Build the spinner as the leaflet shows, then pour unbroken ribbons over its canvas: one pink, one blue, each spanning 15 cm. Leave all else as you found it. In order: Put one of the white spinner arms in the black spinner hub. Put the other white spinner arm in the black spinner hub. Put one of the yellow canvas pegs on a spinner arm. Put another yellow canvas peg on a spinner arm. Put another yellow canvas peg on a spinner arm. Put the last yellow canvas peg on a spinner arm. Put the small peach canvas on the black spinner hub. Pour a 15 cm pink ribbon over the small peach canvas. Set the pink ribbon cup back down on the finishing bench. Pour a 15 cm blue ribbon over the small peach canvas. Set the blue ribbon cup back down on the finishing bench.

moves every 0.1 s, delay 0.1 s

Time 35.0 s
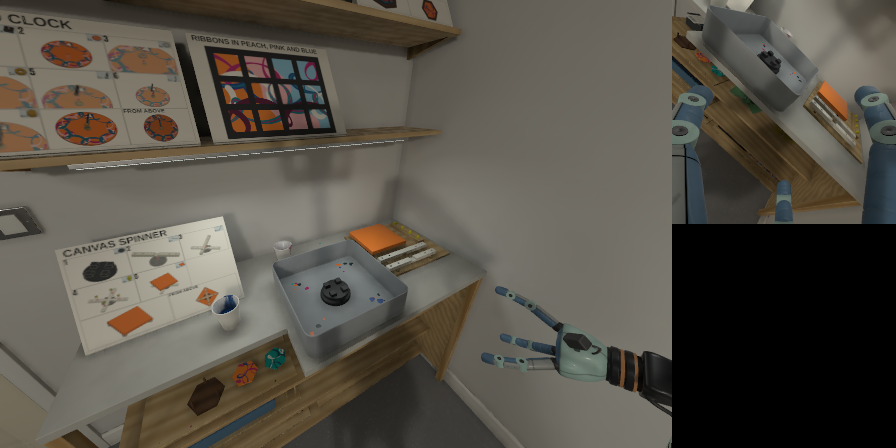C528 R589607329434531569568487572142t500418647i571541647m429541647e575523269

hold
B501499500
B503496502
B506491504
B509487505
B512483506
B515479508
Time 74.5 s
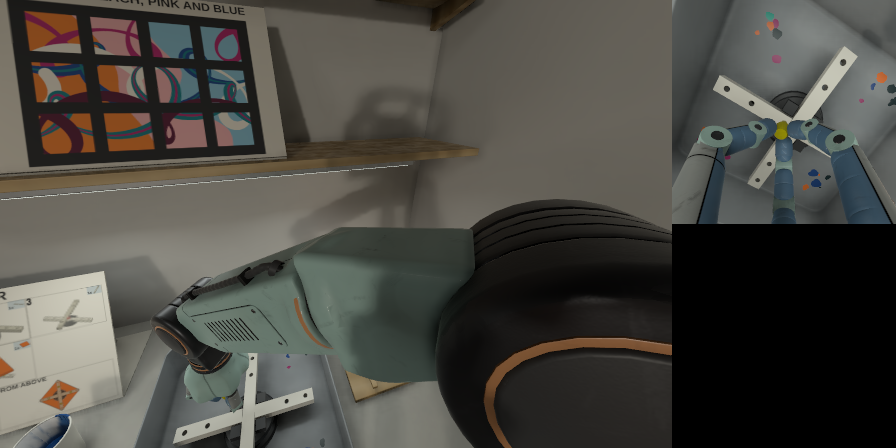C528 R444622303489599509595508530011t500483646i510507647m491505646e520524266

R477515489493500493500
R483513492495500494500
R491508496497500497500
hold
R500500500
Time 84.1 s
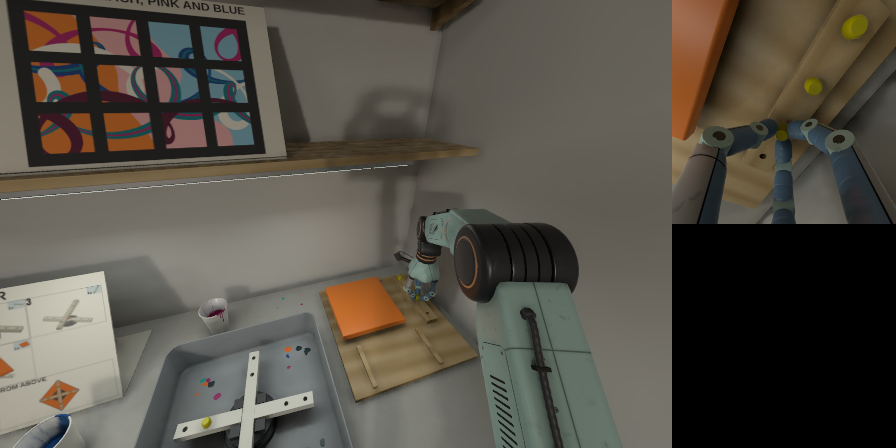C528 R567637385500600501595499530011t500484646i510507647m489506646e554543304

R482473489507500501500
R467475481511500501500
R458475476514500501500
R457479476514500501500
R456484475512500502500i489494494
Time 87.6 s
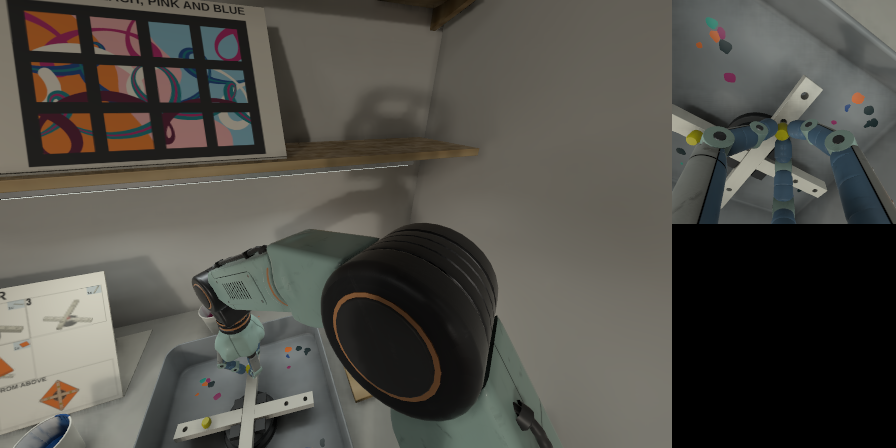C528 R449632323500600500595500530011t500484646i510507647m489505646e513532277

R500508500
R500508500
R500507500
R500505500t500509495i491495495
hold
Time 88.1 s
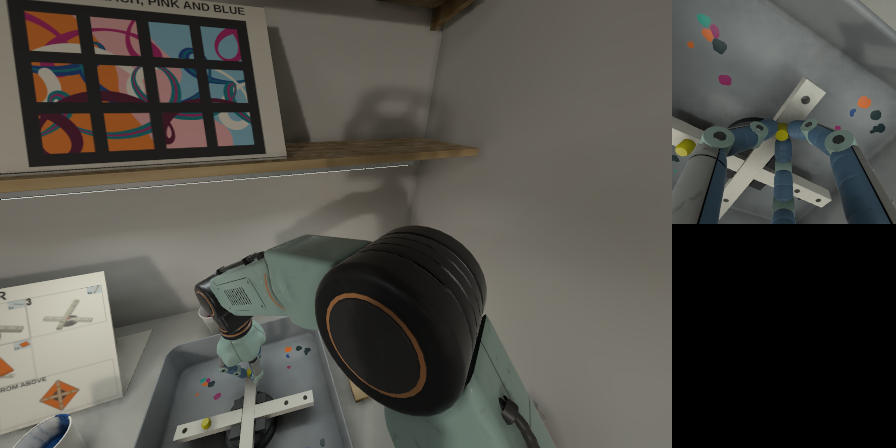C528 R449636323500600500595500530011t500484646i510507647m489505646e512533278

hold
hold
Rt500504498i495497498m506497497
R500500500t500500501i499500500m500499500
Rt500498500i502501500m498501500
Rt500496500i504502500m497502500
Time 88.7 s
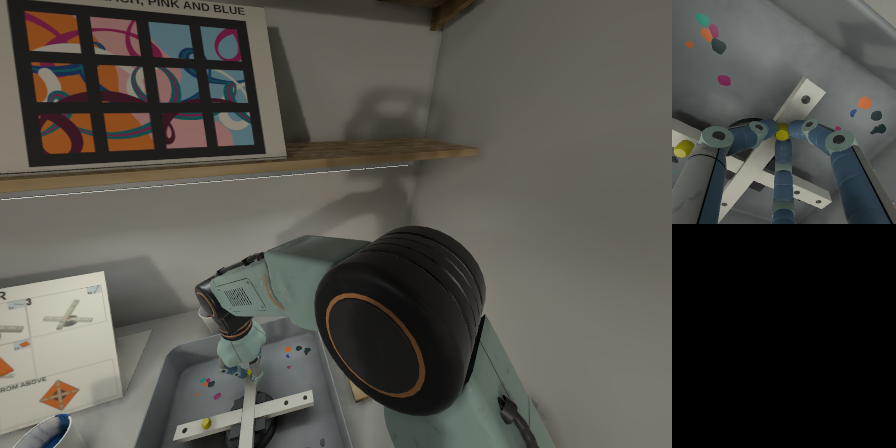C528 R449636323500600500595500530014t500483646i511508648m488506647e512533278

Rt500493499i510505499m493505499
Rt500493500i511505499m493505500
Rt500498500i510505499
Rt500501501i505502500
R500499500i500499501
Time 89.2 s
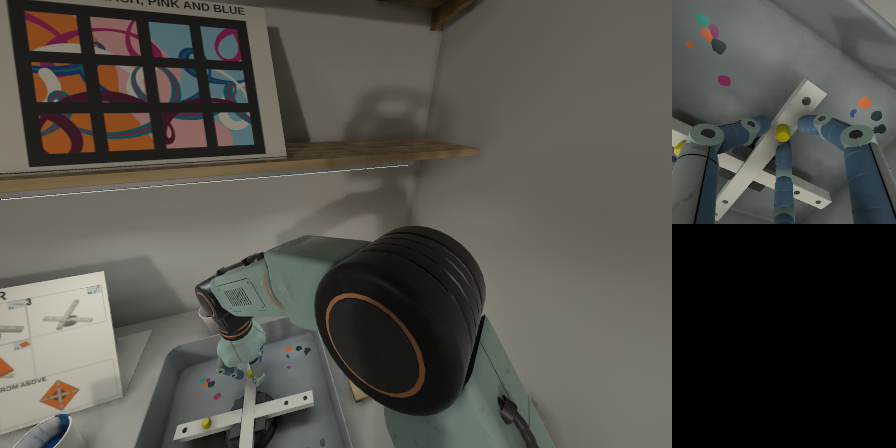C528 R449636323500600500595500530031t500477646i522513646m481511646e512533278

Ri498498501
R501494501
R504484503501500501500
R513477508504500503500
R526477516507500506500
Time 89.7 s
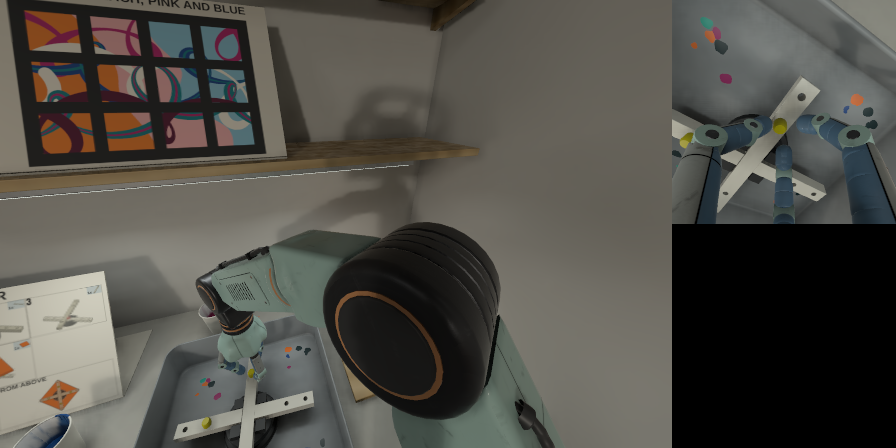C528 R451631324499600502595501530029t500478647i520511647m480511646e514532277

R536480522510499508500
R541482525512500508500
R542484526511500507500
R543487527510500505500
R544491528509500503500
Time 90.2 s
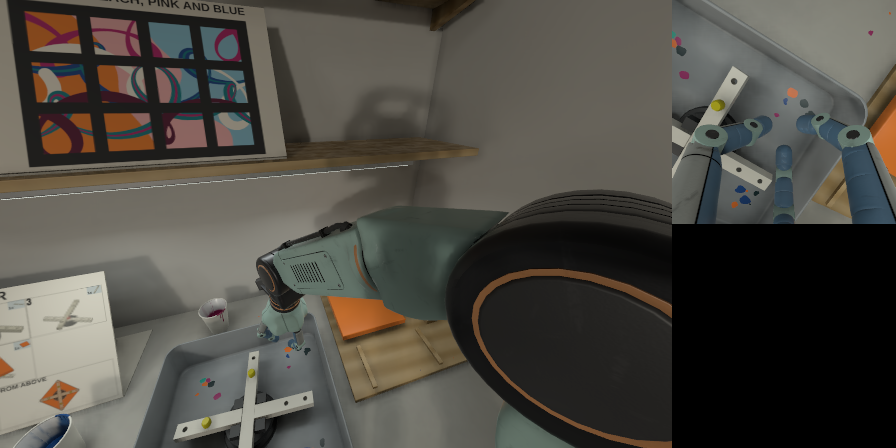C528 R471621337485597520594508532029t500478647i520511647m480511646e531522269

R544495528508501500500
R543497528507501499500
R544498529506501498500
R544499529505501498500
R544500529504501498500
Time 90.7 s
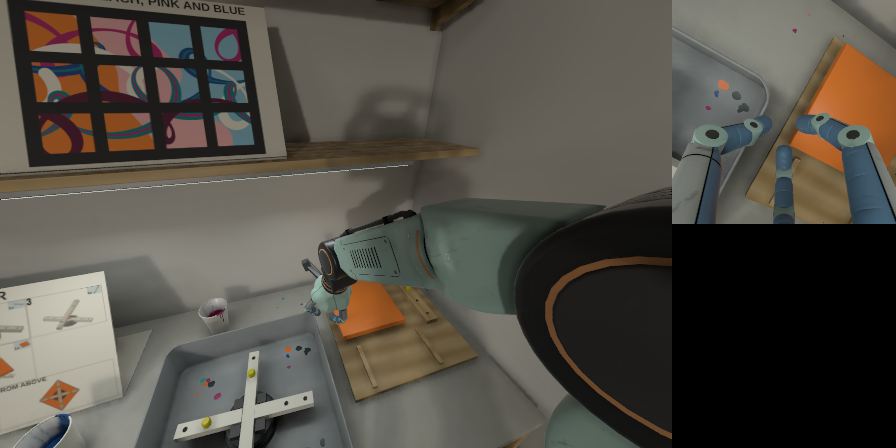C528 R495619353484593533595505532029t500478647i520511647m480511646e539519265

R544500529503501497500
R544500529501501496500
R544501530499500496500
R544502530498500495500
R544503530497501495500
